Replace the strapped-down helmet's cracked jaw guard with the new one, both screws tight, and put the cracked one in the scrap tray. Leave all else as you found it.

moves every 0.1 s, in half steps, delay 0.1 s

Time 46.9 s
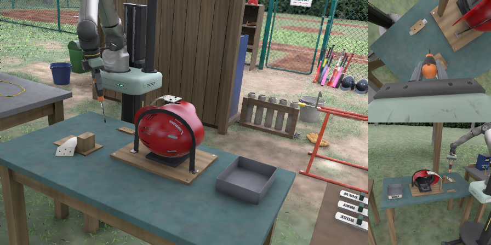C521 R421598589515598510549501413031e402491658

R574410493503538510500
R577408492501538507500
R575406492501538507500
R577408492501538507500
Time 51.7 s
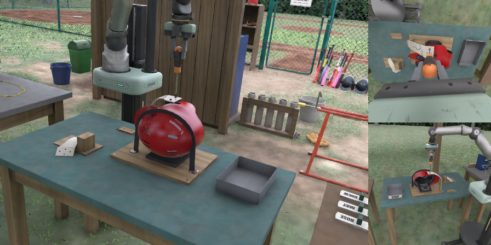C521 R499561582501600500597499474031e438501649

R499512497499390502500
R499512497499390502500
R499512497501390503500e483518478
R499512497499390502500
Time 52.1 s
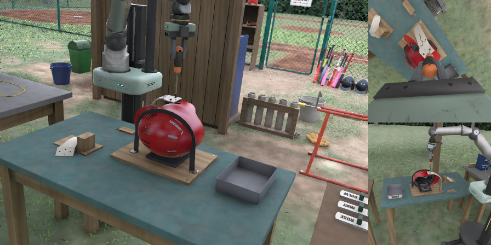C521 R498561582500600500584500554031e435502647

R498512499500390500500
R498512499500390500500
R501512498502388501500
R501512498501388503500
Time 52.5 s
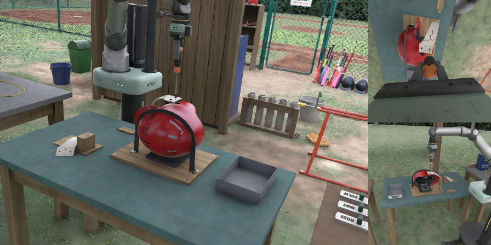C521 R498561582500600499517501598031e431505643

R500512500502390501500e485522479
R498512499502390501500e483522478
R498512499502390501500e486520481
R500512500502390501500e488522482
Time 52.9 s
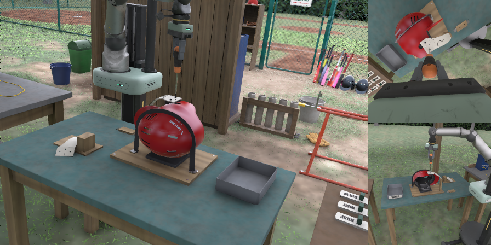C521 R498561582500600499439501579031e429508640

R500512500502390501500e490522483
R498512499502390501500e490522483
R497512501502390501500e490522481
R497512501501390503500e492522482
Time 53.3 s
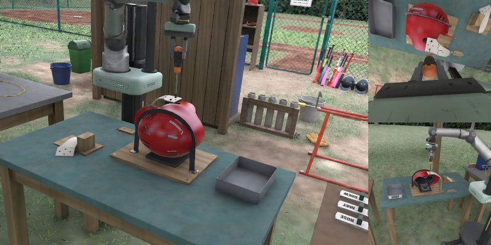C521 R499561582501600499400501508031e426512637

R497512501501390503500e493524480
R498512499503398503500
R496512498503436503500
R498512499503476503500
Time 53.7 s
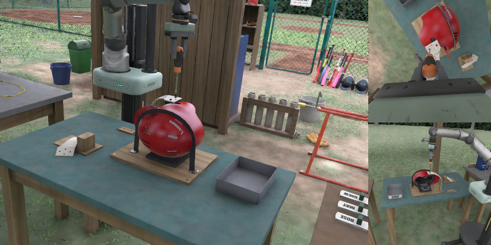C521 R499561582501600499425500434031e425516634

hold
hold
R497498501503506503500
R497486501504518502500
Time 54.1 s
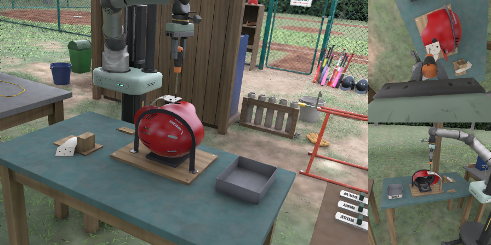C521 R499561582501600499433500426031e425516633

R497480501502544501500
R500484500499572502500
R499490497499590502500
R498494495500598500500
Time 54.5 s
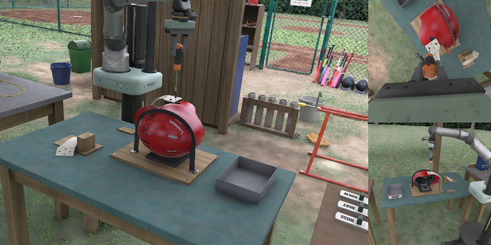C521 R498558582500600500412500452031e427514635

R496496494500602500500e505490509
R498496495500602500500
R496498494500602500500
R496496494500602500500
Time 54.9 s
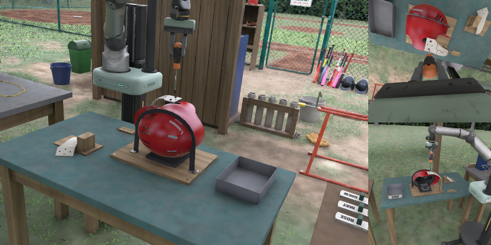C521 R498557581500600500403500526031e429511638

R496496494500602500500
R499498493500602500500e508494507
R497496492500602500500
R496498494500602500500
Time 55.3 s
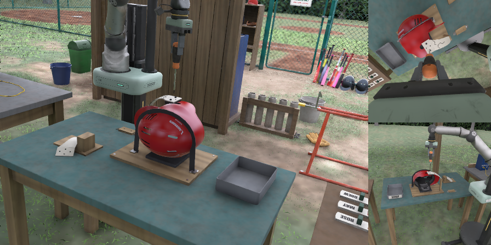C521 R497556579500600500449500586031e431509640

R498498495500604500500
R496496494500602500500
R497496492500602500500
R496496494500602500500
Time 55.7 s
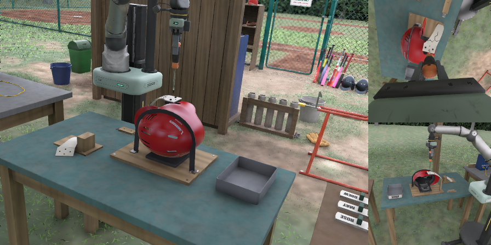C521 R496556578500600500525500597031e433507642

R498498495500602500500e509500504
R496498494500602500500
R497498492501602498500
R498496495501602498500
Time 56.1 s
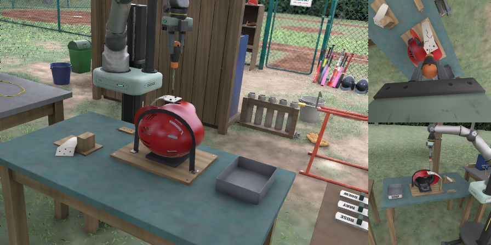C521 R495556576499600500586501551031e435506644

R496496494500604500500
R497498492502602501500
R496498494500602500500
R496498494500602500500
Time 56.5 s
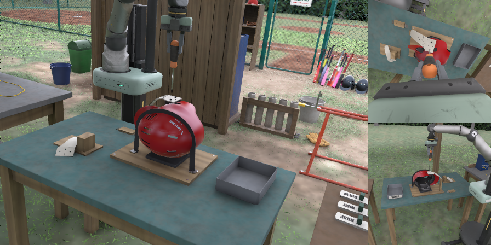C521 R495555575500600500597500476031e439505645

R496496494500602500500
R498498495500602500500
R497500497500602500500e506498500
R499500497500602500500
